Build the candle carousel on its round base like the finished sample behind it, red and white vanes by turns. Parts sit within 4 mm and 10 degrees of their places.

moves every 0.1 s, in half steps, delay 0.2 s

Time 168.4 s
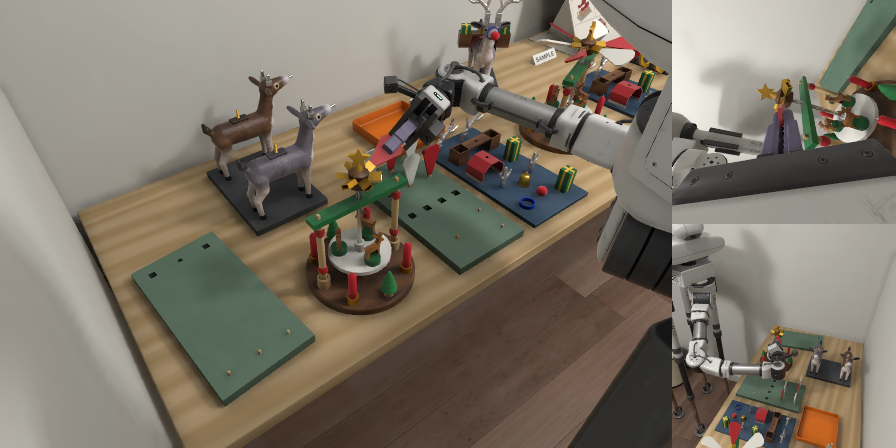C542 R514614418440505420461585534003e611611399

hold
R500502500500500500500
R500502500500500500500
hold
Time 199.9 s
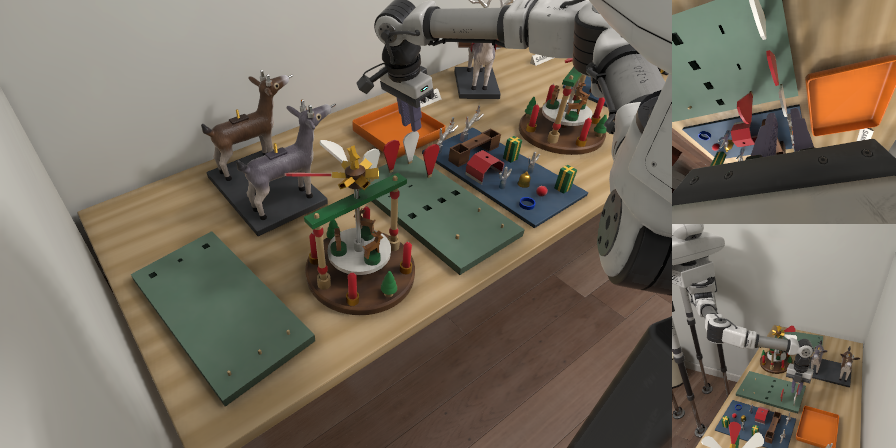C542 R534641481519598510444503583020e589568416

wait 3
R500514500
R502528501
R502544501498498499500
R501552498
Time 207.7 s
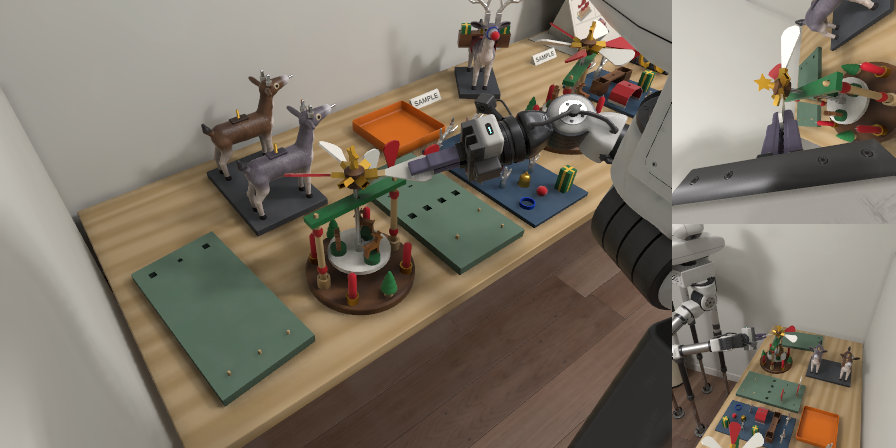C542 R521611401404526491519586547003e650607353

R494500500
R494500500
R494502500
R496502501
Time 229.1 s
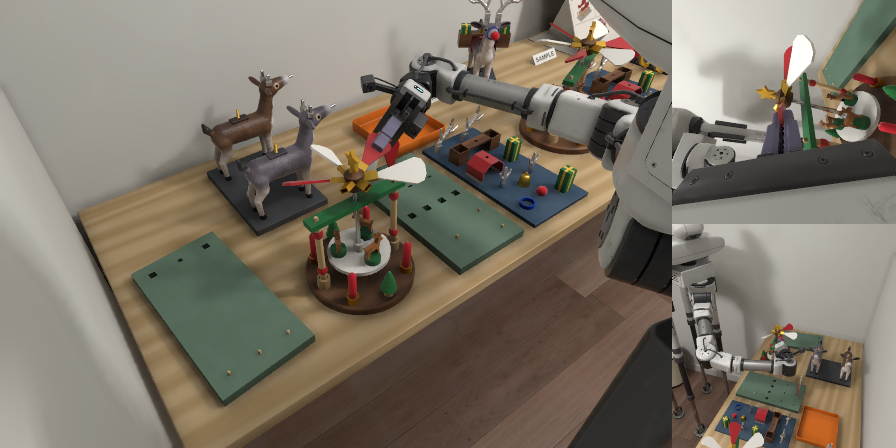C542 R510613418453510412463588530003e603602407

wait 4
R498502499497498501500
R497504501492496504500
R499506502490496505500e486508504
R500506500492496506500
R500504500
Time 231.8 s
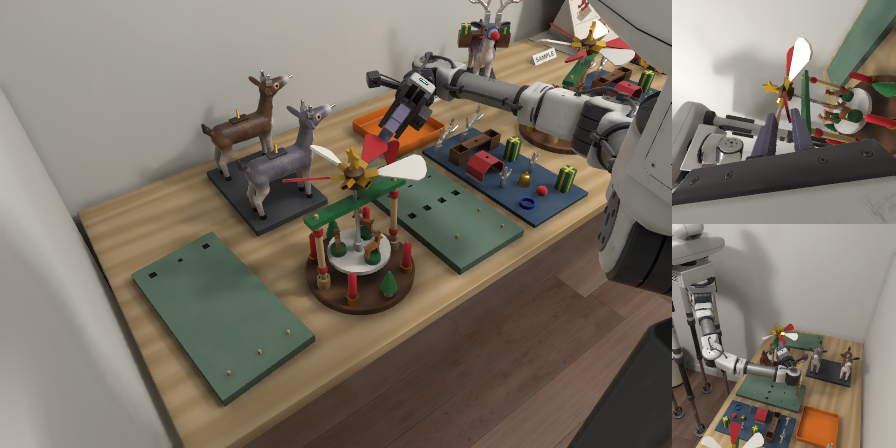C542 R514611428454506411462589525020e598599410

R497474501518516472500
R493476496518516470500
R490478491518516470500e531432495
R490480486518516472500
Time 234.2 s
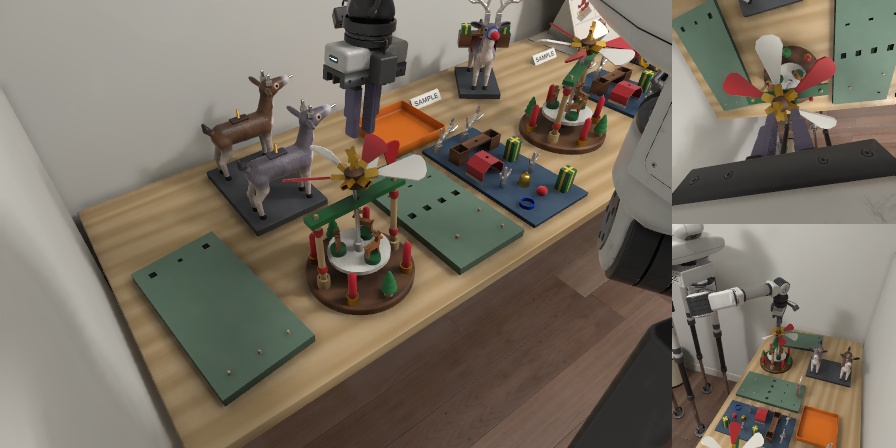C542 R503598406495600492582509557020e595538406

R494500487
hold
R501500498500500500500
hold
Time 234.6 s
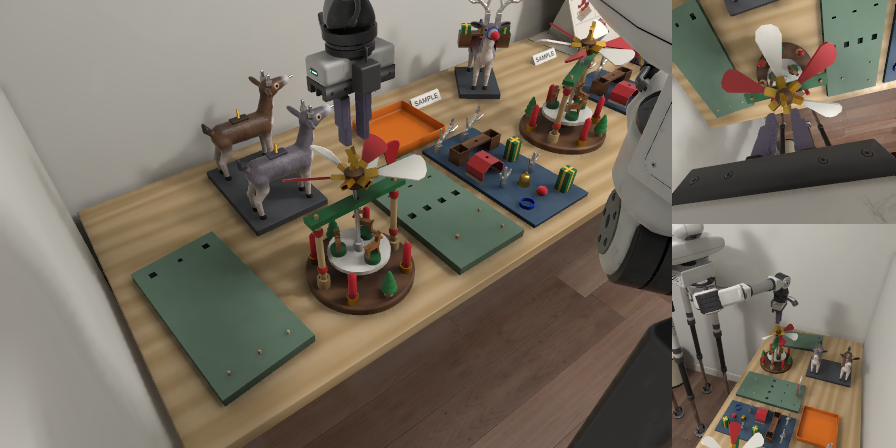C542 R502597402503600496584500554020e591538407

hold
hold
hold
R498510506498498499500e495516509
R497522510497496497500e490534518
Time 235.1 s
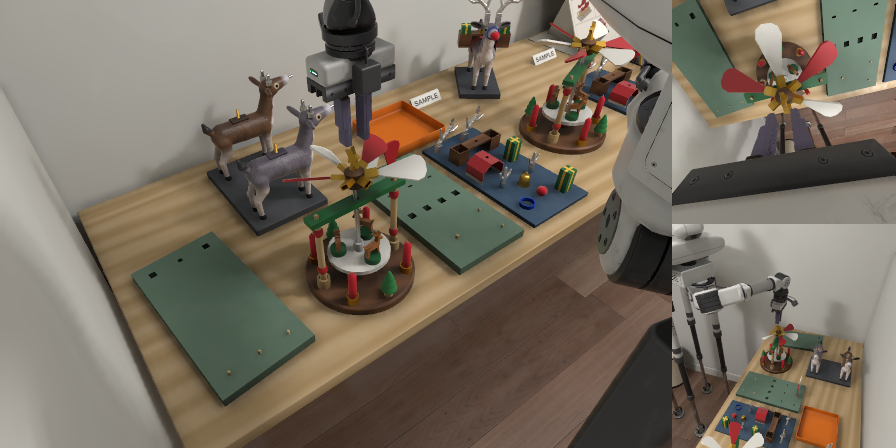C542 R502597402503600496584500554020e591538407

R498532508e489544520
R499534504e496534513
R500530500e498522508
R500526500
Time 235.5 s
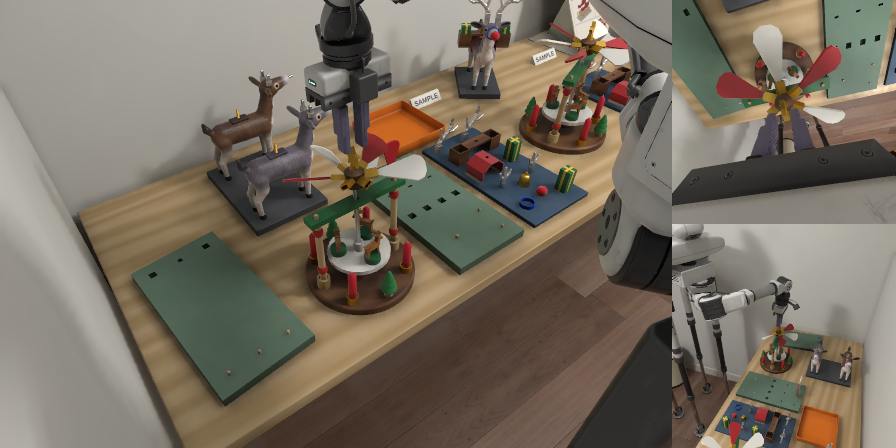C542 R501603404504600495583500555020e589546411

R500516500498500499500
hold
hold
R500500500502500501497
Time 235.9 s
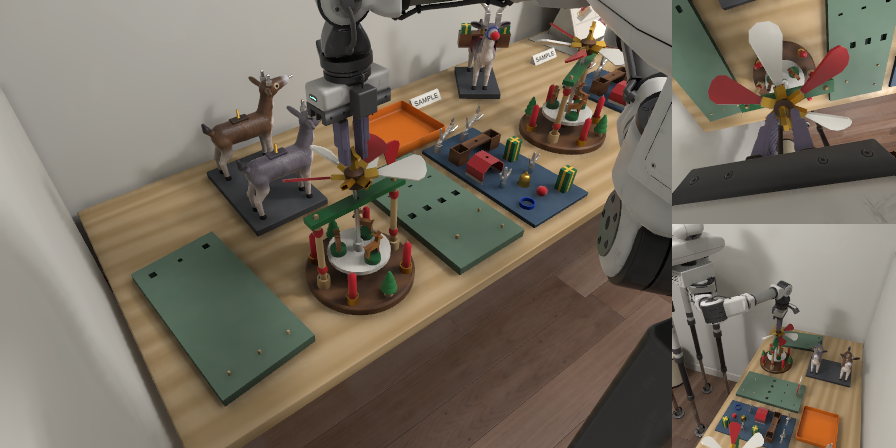C542 R501607404504600494583500555020e589548412

R500500500502500501496
R500500500500500500500
hold
hold
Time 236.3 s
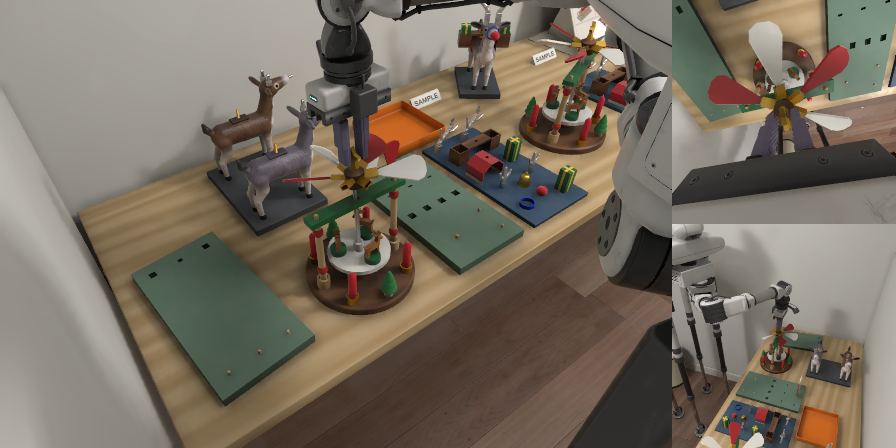C542 R501607404504600494583500556019e589548411

R500500500500500500497
hold
R500500500500500500497
hold
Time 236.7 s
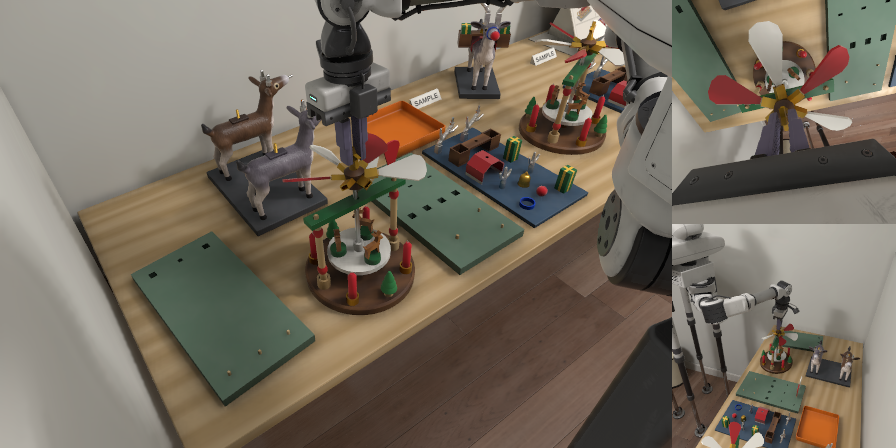C542 R501607404504600494583500556013e589548411

R500500500500500500497
hold
hold
hold
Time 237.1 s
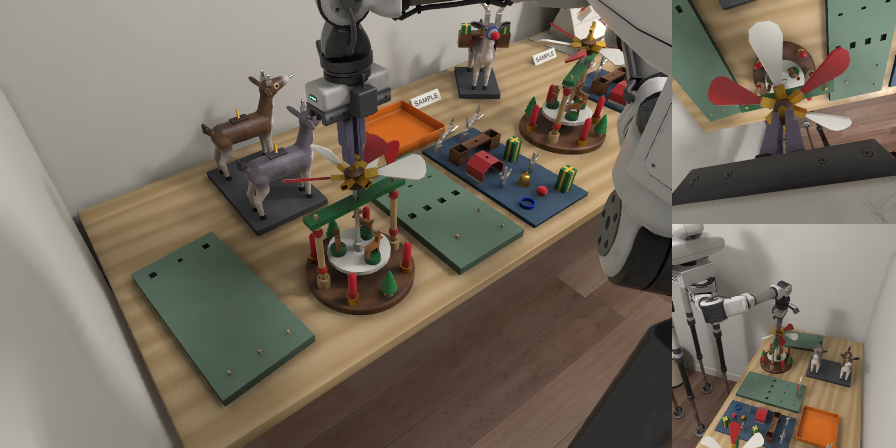C542 R501607404504600494583500556006e589548411

hold
R503498499502500501500
R505498497503500503500
R506498496505498504500
R508498496507496504500
R505498497507492504500
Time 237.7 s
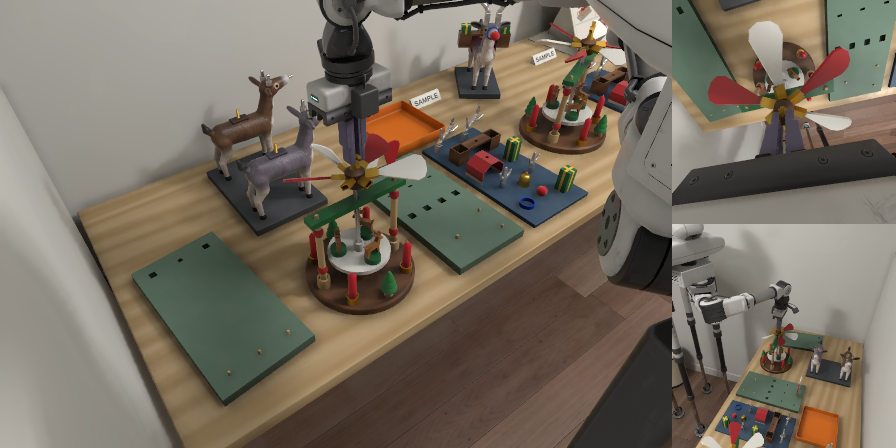C542 R502607403503600496583500556006e591547411

R505498497505486504500
R503500497502478501500
R503500499500468500500
R500500500500462500500
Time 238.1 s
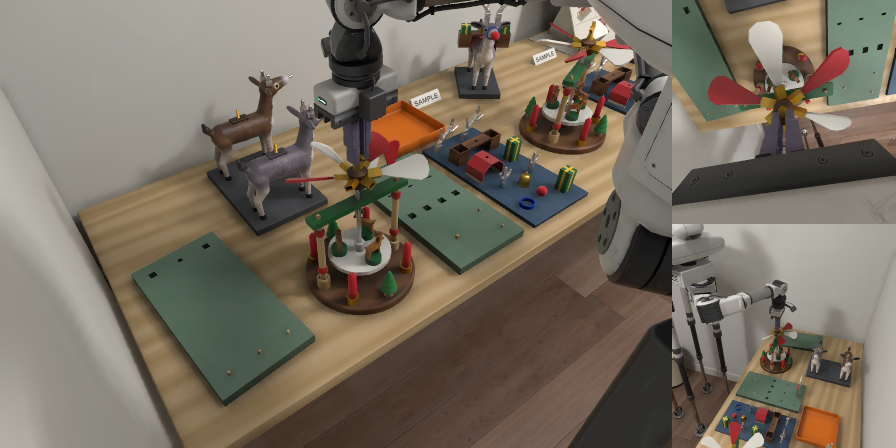C542 R503606403500600500578500562006e593548410

R500500500500462500500
R500500500500462500500
R500500500500462500500
R500500500500462500500
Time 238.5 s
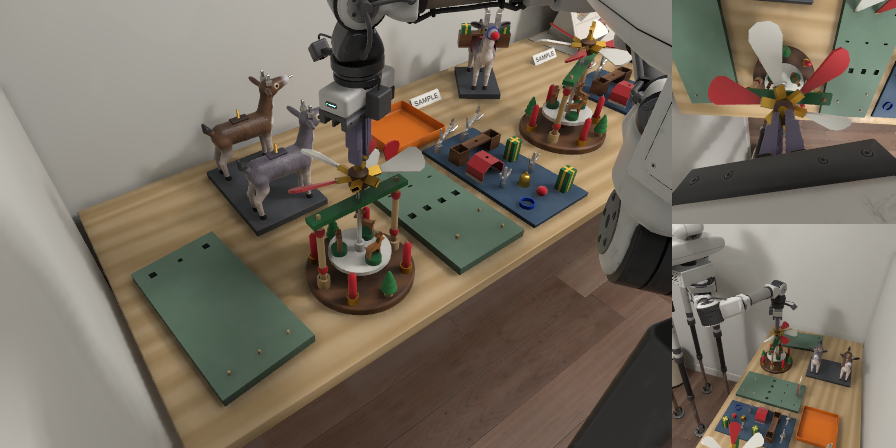C542 R503606402500600500558500581006e593550411

R500500500500462500500
R500500500500462500500
R500500500500462500500
R500500500500462500500
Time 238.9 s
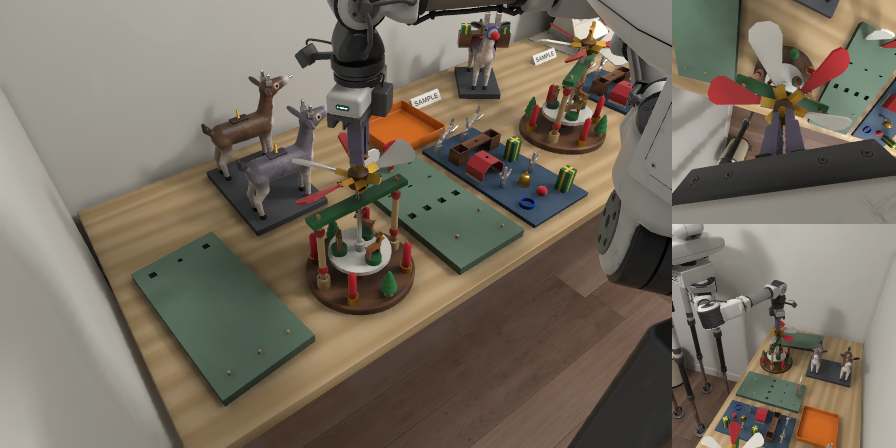C542 R503607402500600500532500595006e593553412

R500500500500462500500
R500498500500462500500
R500498500500462500500
R500500500501462498500
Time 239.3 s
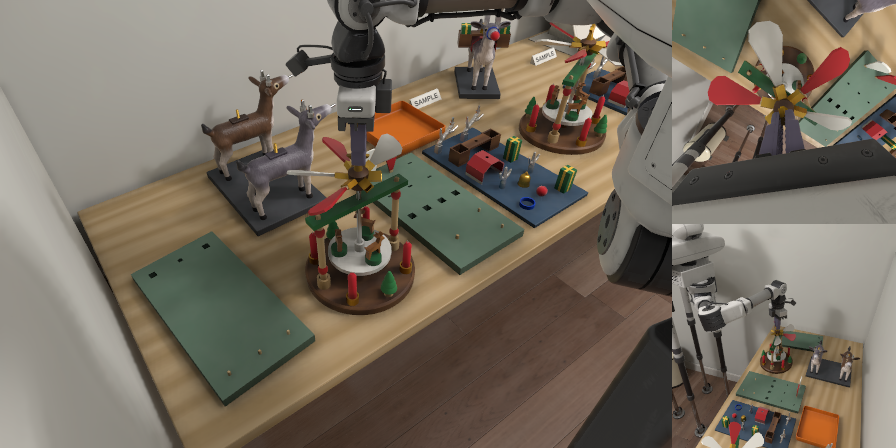C542 R503607403500600500504500600006e593555413

R500500500501462498500
R500500500500462500500
R500500500500462500500
R500500500500462500500
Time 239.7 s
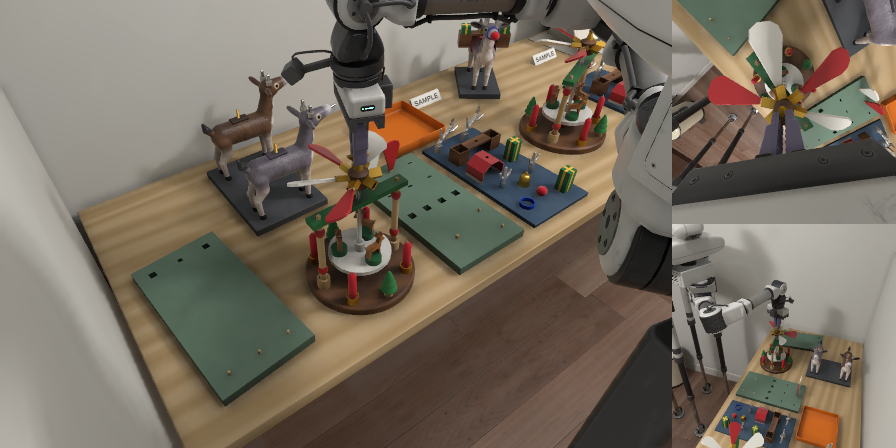C542 R503606403501600501475500597006e592557413

R500500500500462500500
R500500500500462500500
R500500500498462499500
R500500500498462499500
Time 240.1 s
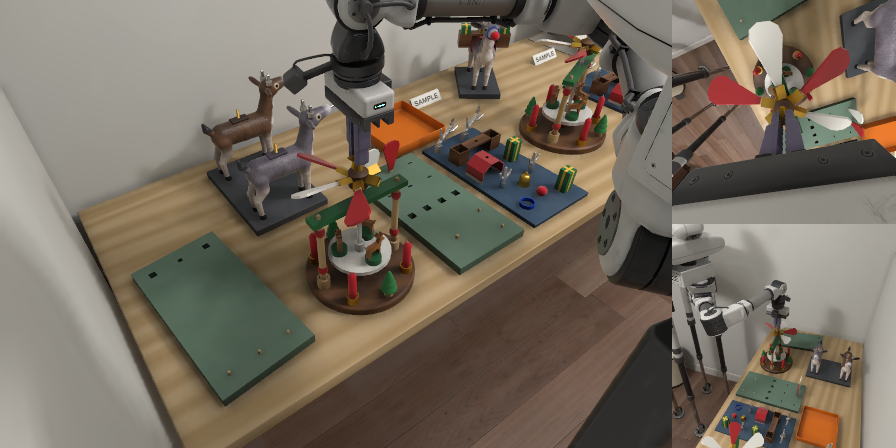C542 R503607403500600501448500585006e592560414

R500500500500462500500
R498498499501468498500e494492500
R499500497502474494500e490468497
R497500497504484493500
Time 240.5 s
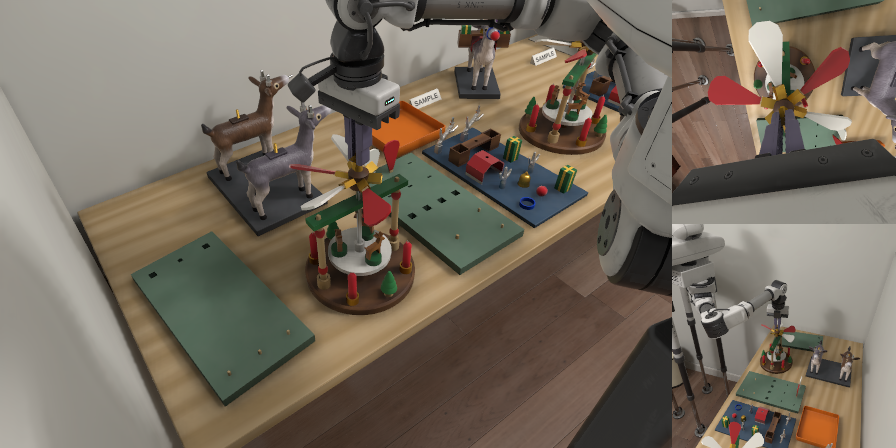C542 R503607403501600500426500567006e591561414

R496502499505492491500
hold
R498500499
hold
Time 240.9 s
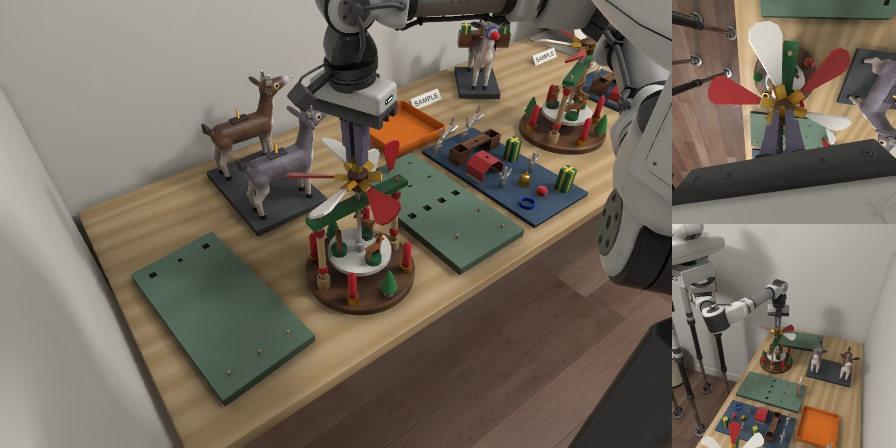C542 R502607402506600503419503559006e588556414

R500500500
R500500500500500500514
hold
hold
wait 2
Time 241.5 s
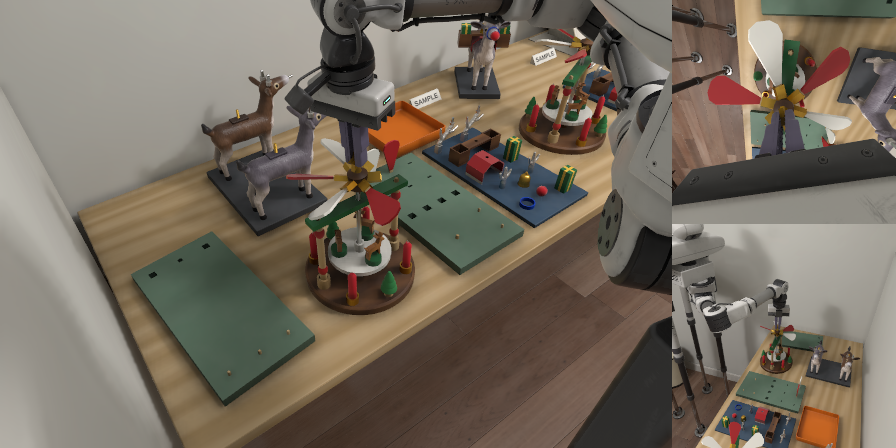C542 R502607402506600503419503559007e588556414

hold
hold
hold
hold
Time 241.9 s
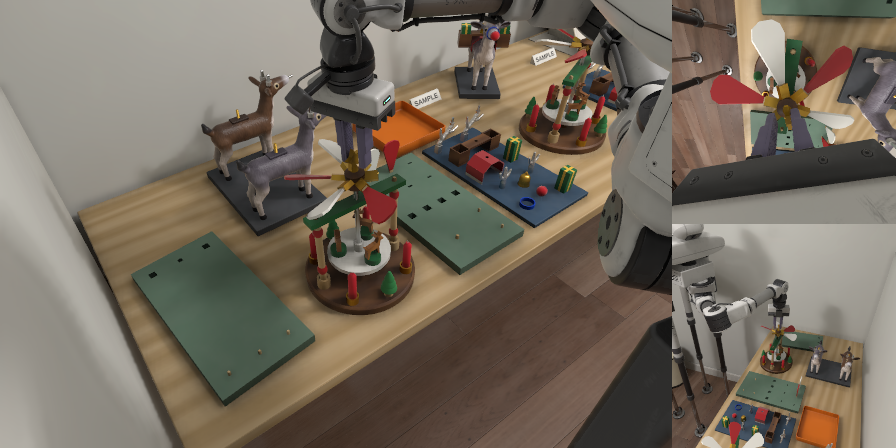C542 R502607402506600503419503559020e588556414

hold
hold
hold
R500488500
